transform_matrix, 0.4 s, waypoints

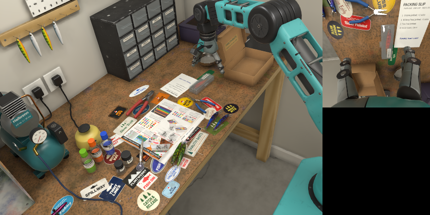R 584 -230 118, 0 0 -100, 100 -6 0, 106, tips 0 -64 122, 19 63 123, 0 63 123, -19 63 123. Camera 67 565 744, 55 -52 -65, -76 -63 -14
matrix: 0.063 0.998 -0.003 0.584 0.998 -0.063 0.001 -0.230 0.001 -0.003 -1.000 0.118; gripper: 0.106; thumb: 0.000 -0.064 0.122; index: 0.019 0.063 0.123; middle: 0.000 0.063 0.123; ring: -0.019 0.063 0.123

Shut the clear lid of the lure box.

done
